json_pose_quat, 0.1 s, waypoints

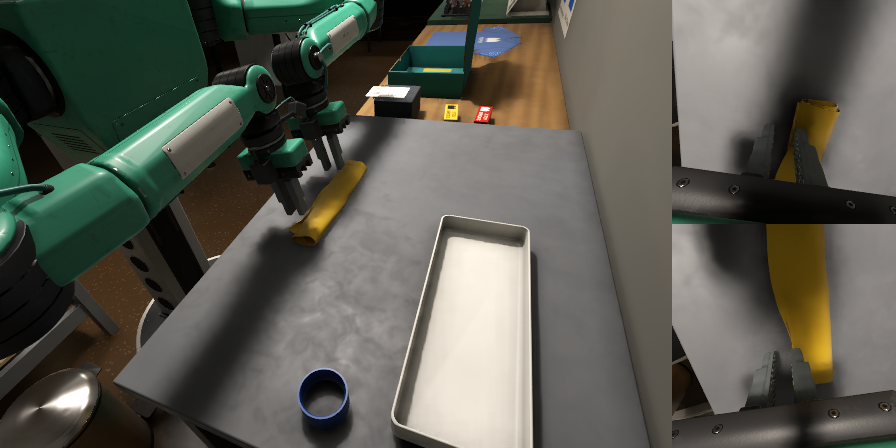R 467 -75 36, 22 0 -98, 98 0 22, 16. L 470 88 30, 22 1 -98, 98 1 22, 21. Camera 767 -495 417, -36 67 -65, 92 39 -10
{"right": {"position": [0.467, -0.075, 0.036], "rotation": [0.075, 0.703, 0.703, 0.078], "gripper": 0.016}, "left": {"position": [0.470, 0.088, 0.030], "rotation": [0.076, 0.697, 0.708, 0.081], "gripper": 0.021}}

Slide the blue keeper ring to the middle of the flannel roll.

{"right": {"position": [0.462, -0.075, 0.045], "rotation": [0.052, 0.704, 0.705, 0.060], "gripper": 0.023}, "left": {"position": [0.463, 0.087, 0.037], "rotation": [0.054, 0.699, 0.710, 0.063]}}
